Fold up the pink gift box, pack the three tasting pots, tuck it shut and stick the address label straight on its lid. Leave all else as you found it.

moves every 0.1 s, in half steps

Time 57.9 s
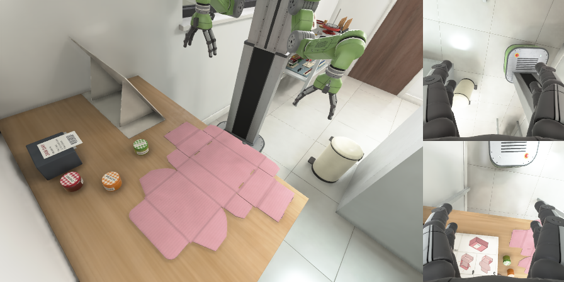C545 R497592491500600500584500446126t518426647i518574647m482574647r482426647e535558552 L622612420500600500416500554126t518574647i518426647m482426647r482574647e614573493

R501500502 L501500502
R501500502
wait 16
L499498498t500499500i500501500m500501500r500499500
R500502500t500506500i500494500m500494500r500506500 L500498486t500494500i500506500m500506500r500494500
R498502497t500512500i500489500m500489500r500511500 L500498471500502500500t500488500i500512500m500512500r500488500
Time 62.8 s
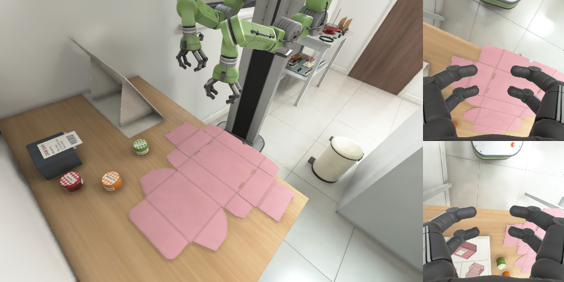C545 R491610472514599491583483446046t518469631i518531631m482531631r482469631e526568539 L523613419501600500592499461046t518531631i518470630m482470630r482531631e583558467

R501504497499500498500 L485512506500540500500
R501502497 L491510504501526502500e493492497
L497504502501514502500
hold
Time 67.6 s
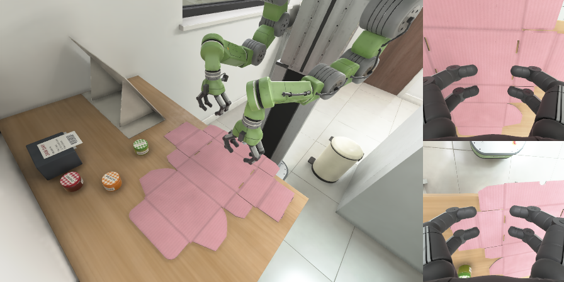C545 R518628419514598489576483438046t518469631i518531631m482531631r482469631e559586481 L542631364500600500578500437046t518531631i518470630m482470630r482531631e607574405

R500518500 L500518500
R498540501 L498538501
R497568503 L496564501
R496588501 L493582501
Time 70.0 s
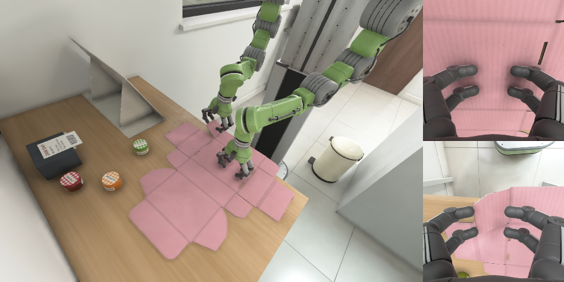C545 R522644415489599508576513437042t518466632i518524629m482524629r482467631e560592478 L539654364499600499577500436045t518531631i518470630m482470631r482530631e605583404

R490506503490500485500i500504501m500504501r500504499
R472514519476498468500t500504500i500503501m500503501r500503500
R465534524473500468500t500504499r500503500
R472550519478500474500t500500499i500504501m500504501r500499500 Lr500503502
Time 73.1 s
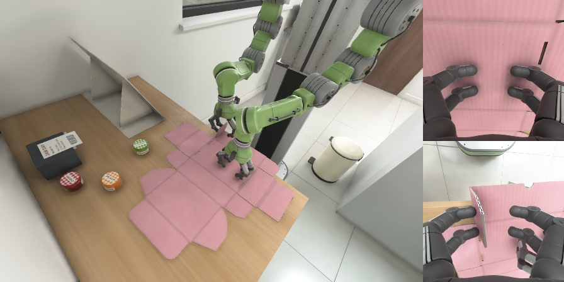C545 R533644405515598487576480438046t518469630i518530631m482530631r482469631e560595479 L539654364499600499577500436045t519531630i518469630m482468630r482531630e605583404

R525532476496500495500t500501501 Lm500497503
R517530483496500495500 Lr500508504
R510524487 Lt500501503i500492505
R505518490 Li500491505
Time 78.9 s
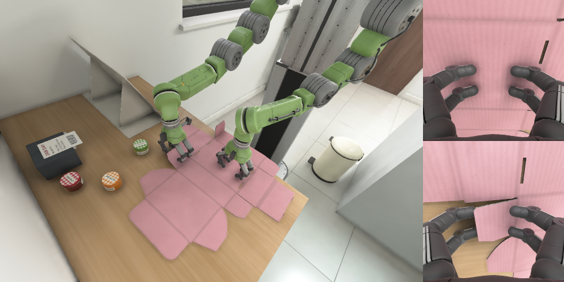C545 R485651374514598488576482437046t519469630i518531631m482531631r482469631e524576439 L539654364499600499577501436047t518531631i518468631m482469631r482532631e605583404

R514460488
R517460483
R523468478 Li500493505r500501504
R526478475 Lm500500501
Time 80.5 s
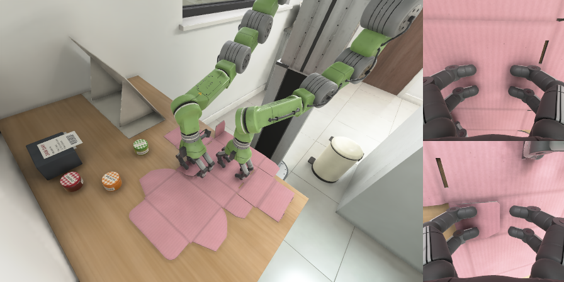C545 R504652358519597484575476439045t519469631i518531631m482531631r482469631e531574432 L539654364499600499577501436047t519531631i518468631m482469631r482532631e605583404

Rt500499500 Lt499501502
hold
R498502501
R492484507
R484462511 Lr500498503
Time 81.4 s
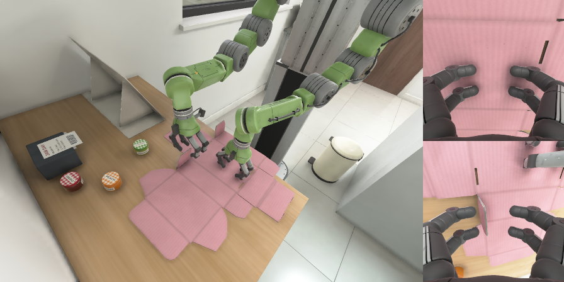C545 R496635369518597484575476438046t519469631i518531631m482531631r482469631e530576439 L539654364499600500577501436046t518530631i518468631m482469631r482532631e605583404

R456504609505500503500
R456518614
R457524616505498503500
R459528615 Li500497504r500497502
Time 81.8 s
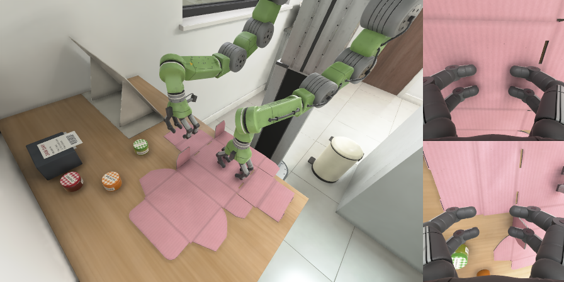C545 R487638393515598486576480438046t519469631i518531631m482531631r482469631e531583454 L539654364499600499577501436046t518530631i518468631m482469631r482532631e605583404

R459532612505500503500
R462540603505500503500 Lt500501502
R476558570
R489570533
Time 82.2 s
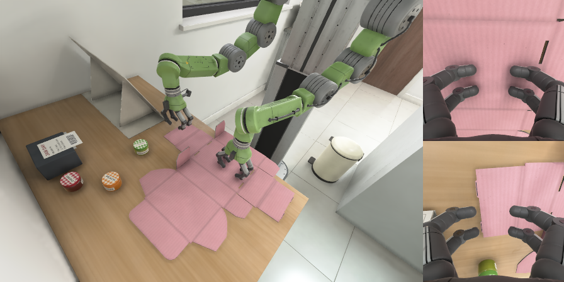C545 R481648412514598488576482438046t519469631i518531631m482531631r482469631e533589464 L539654364499600499577501436046t518530631i518468631m482469631r482532631e605583404

R495558510
R499536498 Lt501501502r500496502
R505518493 Li500498504
R509508489
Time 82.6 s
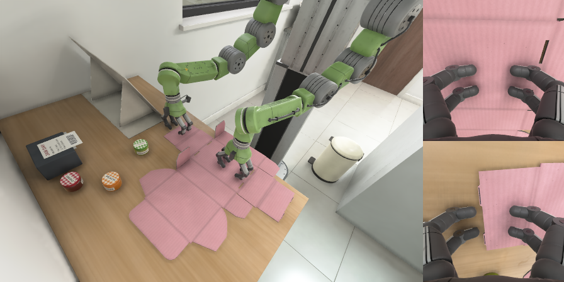C545 R481654412514598489576482438046t519469630i518531631m482531631r482469630e534591465 L539654364499600499577501436046t519530631i518468631m482469631r482531631e605583404

R515506484
R518506484
R514506488t500501500 Lt500501502
R508504493500500500500
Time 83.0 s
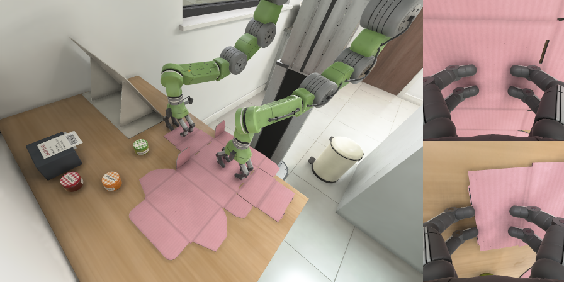C545 R483654410513599489576483438048t519467630i518531631m482531631r482467631e535591465 L539654364499600499577501436046t519531631i518468631m482469631r482531631e605583404

R508498493505500506500
R508488493512502511500t500503500r500502500 Lt499501502
R508480491514502517500t500504500 Lm500499500
R511476488517500520500t500505499r500503499
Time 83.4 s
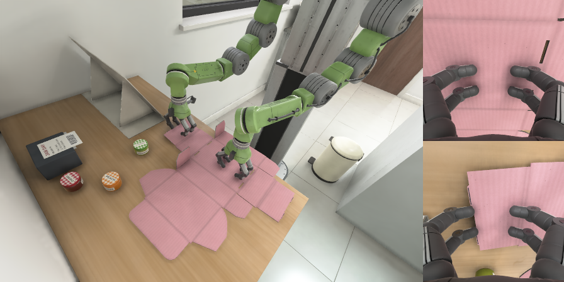C545 R484651410503600497577496437049t519466632i518531631m482531631r482467631e538591464 L539654364499600499577500436046t518531631i518469630m482469631r482531631e605583404

R514476485518500521500t500506499
R515478484518500521500r500504499
R518480482518500521500t500507498r500505499
R520480480518500521500t500508497
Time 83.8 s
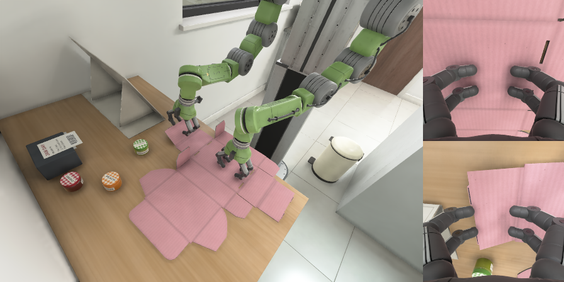C545 R485646409488599508577514437049t519466632i518531631m482531631r482467631e542590461 L539654364499600499577500437046t518531631i518469630m482469631r482531631e605583403

R521484479518500518500 Lr500498502
R521490479517502517500t500509497r500506499
R520494480515502514500 Lt500501502
R515498487t500510496r500506499
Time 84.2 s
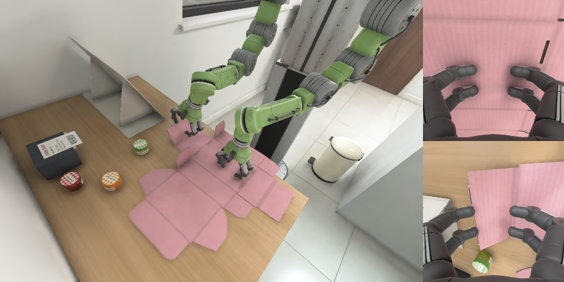C545 R488642406474594521573533440048t519466632i518531631m482531631r482468631e545589457 L539654364499600499577500437046t518531631i518469630m482469631r482531631e604583403

R489502509477500470500 Lr500498501
R462512530448500436500 Lt501500502
R453544538449500441500t500508497r500503500
R456568532469500464500t500499500r500498500 L510534505500500497500r500499502
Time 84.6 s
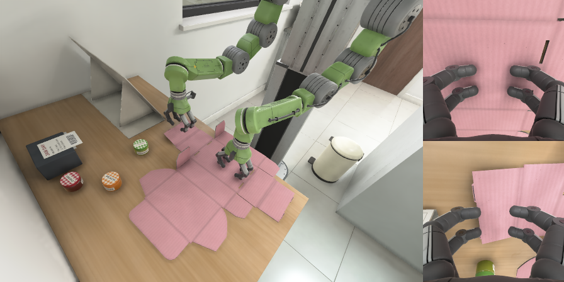C545 R483648411508599494577489437039t519476628i518531631m482531631r482473630e537590463 L539654364499600500577501436046t519530630i518468630m482469630r482530630e605583403

R479560515486500483500t500495502 Lt500501502m500501500
R497530500493500495500t500494502r500497500
R511510488497500500500t500496502 Li500497504r500500502
R518504484
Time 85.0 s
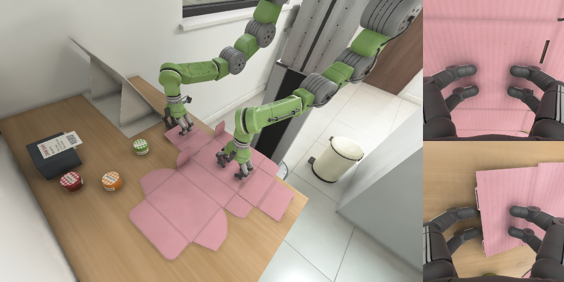C545 R482654411513598489576482438044t519470630i518531630m482531631r482470630e534591465 L539654364499600500577501436046t519530630i518469630m482469630r482530630e605583403

R512502487
Lm500500501
Rt500499500
hold
Lt499501502r500501502
hold
R502502499t500499501 Lm500499501
hold
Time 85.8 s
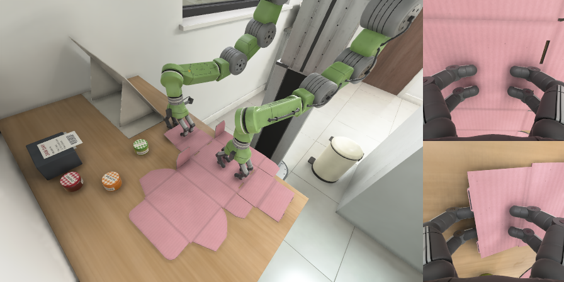C545 R484654410513599489576483438045t519469630i518531631m482531631r482469630e535592465 L539654364499600500577501437045t518530630i518469630m482470630r482531630e605583404

Lt500501502
Lr500501503
R500504500
Re497484500
hold
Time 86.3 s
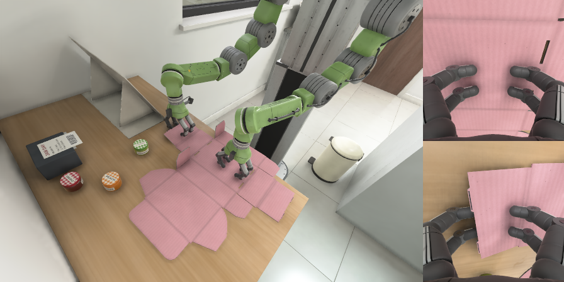C545 R484654410513599489576483438045t519469630i518531631m482531631r482469630e535591465 L539654364499600500577501436045t518530630i518469630m482470630r482531630e605583404

Rt499499501e497488500 Lt501501502m500498501r500502503
R503492497499500498500
R506472492497500497500
R510456487 Li500497505
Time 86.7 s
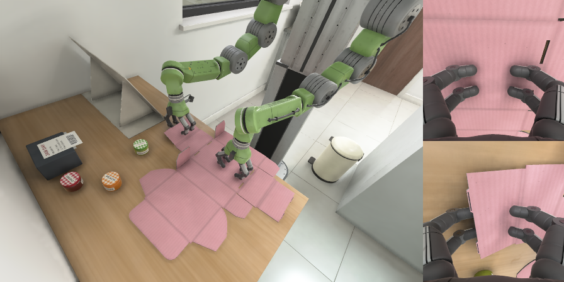C545 R485650410514598488576481438046t518468631i518531631m482531631r482469630e536590465 L539654364499600499577501436045t519530630i518469630m482470630r482531630e605583404

R517452483t501500499
R523458478 Lt500501502r500502503
R528466474t501501500r500500501 Li500496505
R529480472 Lm500497501
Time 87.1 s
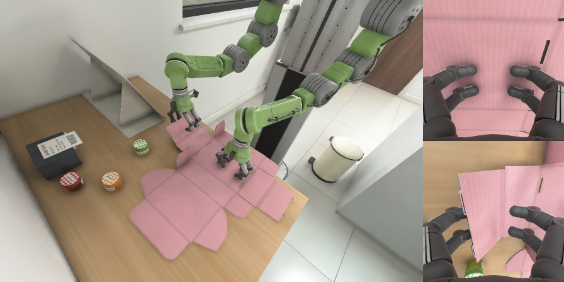C545 R490642405514598488576481438046t519468631i518531631m482531631r482468631e537589464 L539654364499600500577501436045t519530630i518469630m482470630r482531630e605583404

R531492471 Lt499501502
R530490474r500501500
R527470477
R532454470500500497500t499501499 Lm500498502
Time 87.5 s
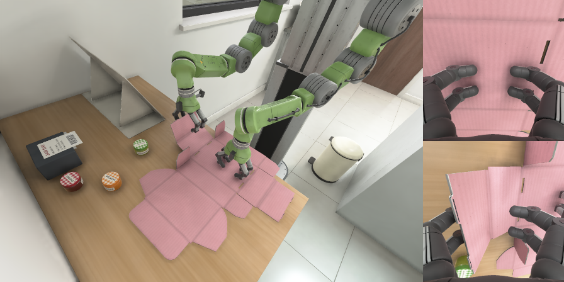C545 R495638401514598488576481438046t519468631i518531631m482531631r482468631e540588463 L539654364499600500577501437045t518530630i518469630m482469630r482531630e605583404

R549452456499500496500r500502499 Lr500503504
R563462444497500497500
R567478440496500495500 Lt500501502i500495505
R565494444t500501500
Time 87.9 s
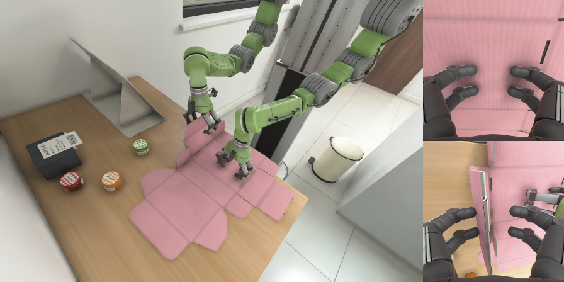C545 R507630391516598486576479438046t518469630i518531631m482531631r482469630e542586459 L539654364499600499577501437045t518530631i518469630m482469631r482531630e605583404

R558506451498500494500
R546514458496500495500 Lm500497501
R534518469496500495500 Lt501502502r500503503
R520516480t501501500r500499500
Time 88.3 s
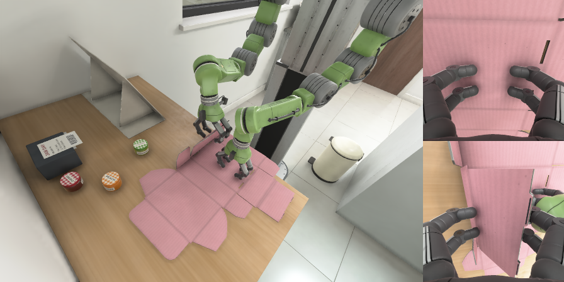C545 R518632382519597484575475439045t518469630i518531631m482531631r482470630e545588456 L539654364499600499577501436045t518530631i518469630m482469631r482531630e605583404

R508510491497500497500
Li500495504
R499502498
Rt500500501 Li500494504m500498501
R496498501501500502500 Lt500502502r500504503
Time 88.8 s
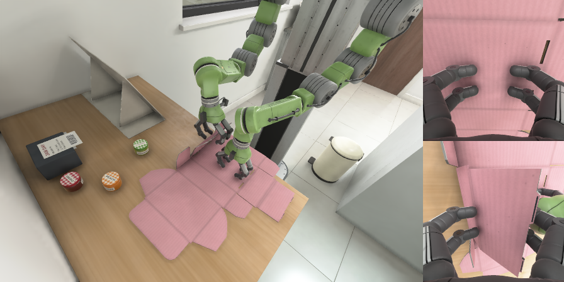C545 R519633381520597483575474439045t519470630i518531631m482531631r482469630e545588456 L539654364499600499577501436045t519530631i518469630m482469631r482531630e605583404

R488492508
R477480517503500503500
R467470526502502506500
R456460535500502513500e497496505 L511526504t499503502e504500502
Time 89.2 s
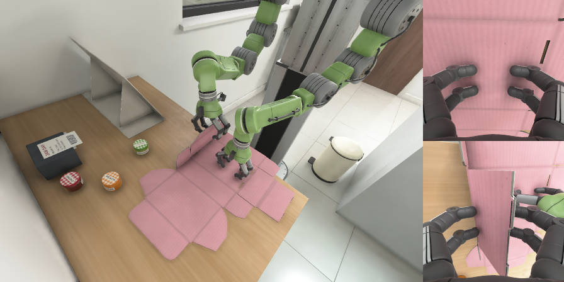C545 R515629385517597484575477438045t519469631i518531631m482531631r482469630e544587457 L539654364499600499577501436045t519530630i518469630m482469631r482531630e605583404

R450454543497502518500t499500500 L511512504
R448452547494502521500 L511490504
R451450550493502522500 L511460504
R470452533495502525500 L530438504501500502500t500498499i500503499m500503499r500496498
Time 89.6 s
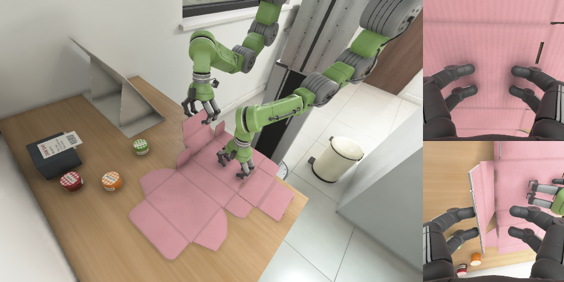C545 R503619394503598480577485438045t518469631i518531631m482531631r482469630e545587463 L540651364500600500577500437052t518533632i518464634m482467632r482534633e606582404

R504456502498502528500 L568436505505500506500t501494498i500513495m500510497r500488495
R536474472501502526500 L603454504508500509500t501499498i500503497m500501499r500499498
R556502452504502517500 L621472499509500511500t500499499i500502499m500502499r500499499
R558530448510502505500 L623486500511500509500t500502500i500496500m500496501r500504501
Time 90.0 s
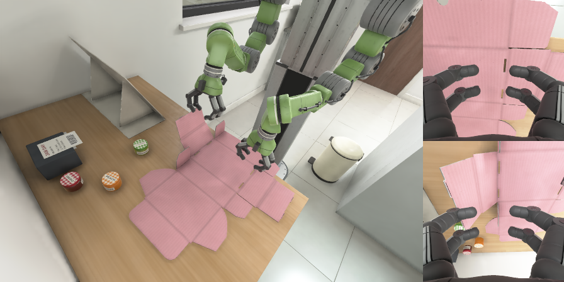C545 R507614390486597480577498437045t518469631i518531631m482531631r482469630e550587462 L558641365493600504577508437043t519530630i518471631m482471630r482529630e622583410

R549556456513500494500 L621492499511500509500i500498500
R538570465515500490500 L603492501508500506500
R536574472515500487500 L575494504507500505500
R535570476512500487500 L545496503r500501500
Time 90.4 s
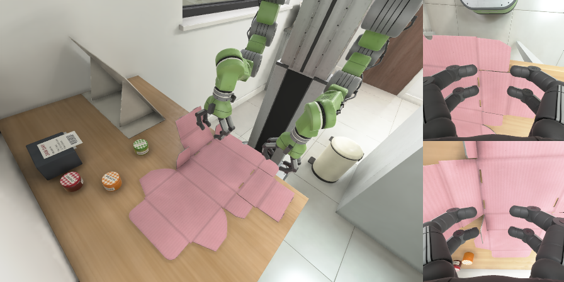C545 R517627382492599491577501436045t518469631i518531631m482531631r482469630e551588455 L579639365487599510576517437046t519531631i518469631m482469631r482530631e636583419

R530566477511500488500 L523498502
R526554481511500491500 L507500502500500500500
R518538487508500493500
R510520494503500495500
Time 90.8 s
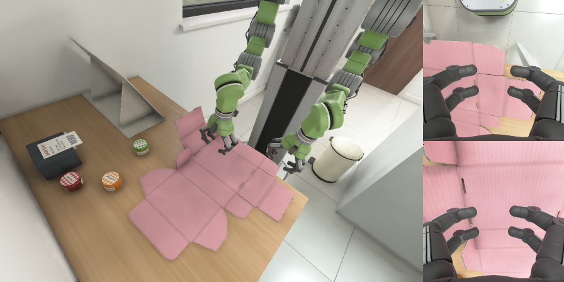C545 R522639378499600500577501436045t518469631i518531631m482531631r482469630e550589449 L581639365486598511576518437046t519531631i518469631m482469631r482531631e637583420

R506506500
hold
hold
hold
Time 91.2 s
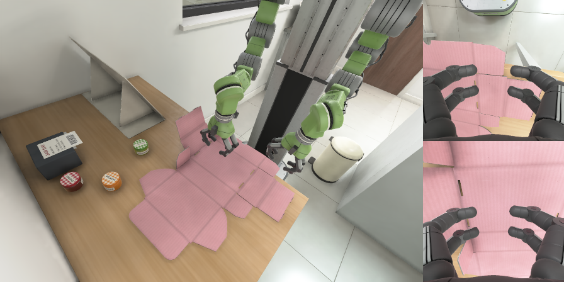C545 R523640378500600500577500436045t518469631i518531631m482531631r482469630e550589449 L581639365486598511576518437046t519531631i518469631m482469631r482531631e637583420

R500500500
hold
L498500501
hold
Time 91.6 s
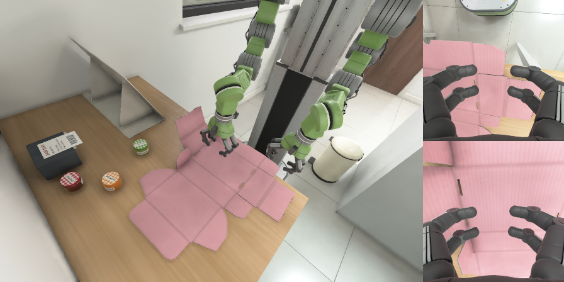C545 R523640377500600500577500436045t518469631i518531631m482531631r482469630e550589449 L581639365486598511576518437046t519531631i518469631m482469631r482531631e637583420

hold
hold
R501520504 L501510502
R501542504 L500522503
R501560504 L498534504
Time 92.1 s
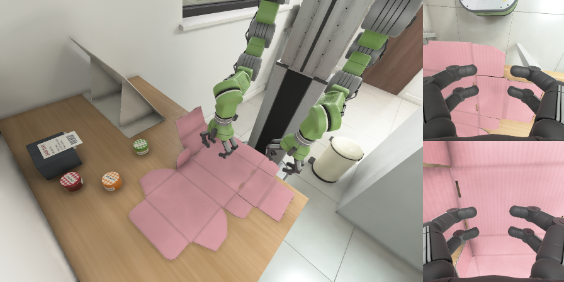C545 R523643378500600500577500436045t518469631i518531631m482531631r482469630e550590449 L581641365486598511576518437046t519531631i518469631m482469631r482531631e637584420

R500566506498500501500 L497544503
R501556504 L498546501
R501538502 L500542503
R501524502 L500534503
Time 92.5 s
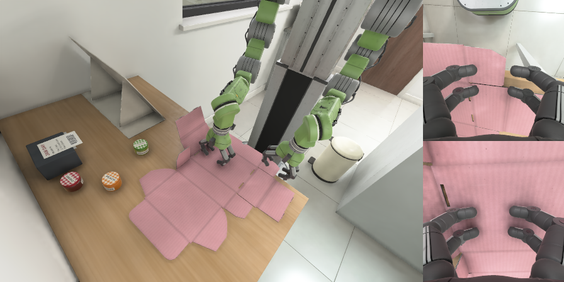C545 R523655378500600500577500436045t518469630i518530630m482530630r482469630e550593450 L581651366486598511576518437046t519531631i518469631m482469631r482531631e637587419

R501528504i500501501m500501501r500500501 L498526504
Rt501500501 L493516504
R500528506i500502502m500502502r500501502 L488508505
Rt501500502i500502503 L485504510
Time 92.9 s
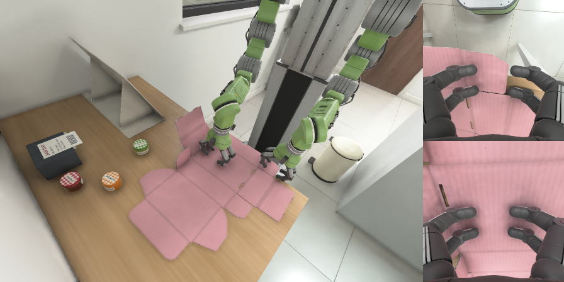C545 R523655378499600499577500436045t518469629i518530629m482530629r482468629e550593450 L580654367486598510576517437046t519531631i518469631m482469631r482531630e636589419

Rt500500503r500501503 L482504513
Ri500503504m500503503 L485504510r500500501
R502528506 L491504508502500499500
Rt500500503 L492498506499500496500t500495500r500496501
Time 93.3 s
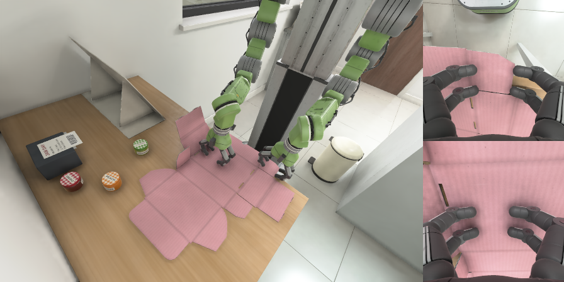C545 R523655378499600499577500436044t519469630i518529629m482529630r482469630e550593450 L578654368487599509576516437050t519535631i518469631m482469631r482534630e636589420

Ri500504504m500504503r500501503 L490490506495500491500
Rt500500503i500505504 L488482508491500487500t500493499r500494500
Rm500505503 L487476509489500484500
Rt500500503i500505504 L485476510489500484500t500491497r500492499
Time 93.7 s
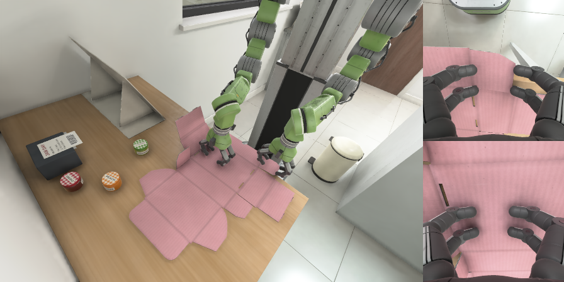C545 R523655378499600499577500436044t519469630i518529630m482530630r482469630e550593450 L578651368494600504577507437051t519536633i518469631m482469631r482535632e635587420

Ri500506504r500500503 L482478513489500484500t500490496r500492498
Rm500505503 L480482514489500484500r500491498
Ri500506505m500506503 L480486514490500485500t499489496
Ri500507505 L482492513494500490500t499489496r500490498
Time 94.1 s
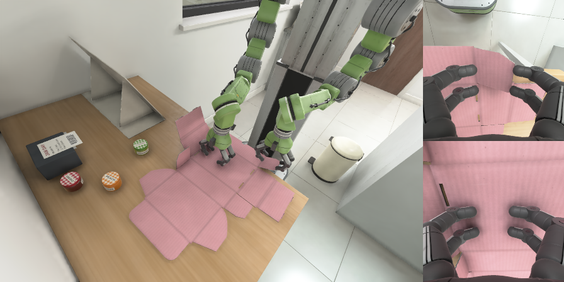C545 R523655378499600499577500436044t519469630i518530630m482530630r482469630e550593450 L577646370506600494577491437050t519535632i518469631m482469631r482534631e633585420

L487498509t500489496
L505506493513500512500t500489496r500490497
Ri500508505 L523514478528500529500t500489496
Ri500508504m500506502 L528536474529500533500t500491497r500492498
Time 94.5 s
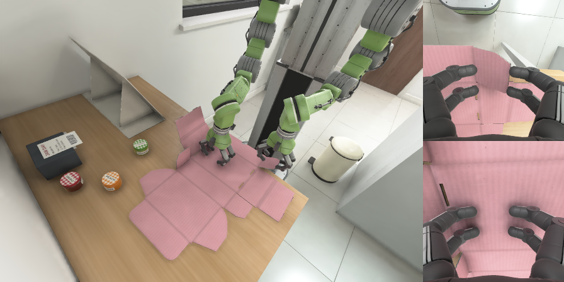C545 R523654378499600499577500436044t519470631i518530630m482531631r482470631e550593450 L578646368500600500577500436042t518527628i518469631m482469631r482527629e634586420

Ri500508504 L521552479522500526500t500495499r500498500
Rt499498502i500508504r500498502 L511542488513500515500t501505503r500505502
L499522496t501508503r500506502
Ri500508504 L488510508501500502500r500506502
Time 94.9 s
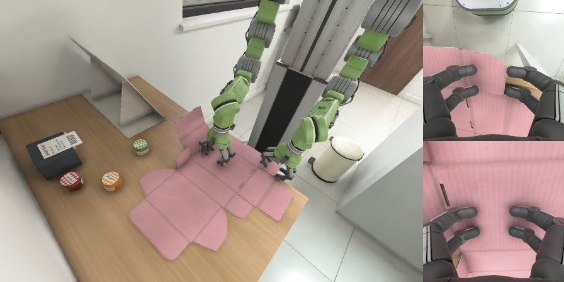C545 R522654378499600499577500436044t518470631i518530630m482531631r482470631e550593450 L581653366487599511576517437040t518525629i518469631m482469631r482527630e636589419

Rt500497503 L482504513t500504501
Rr500497503 L485502507r500502500
Ri500509505
hold
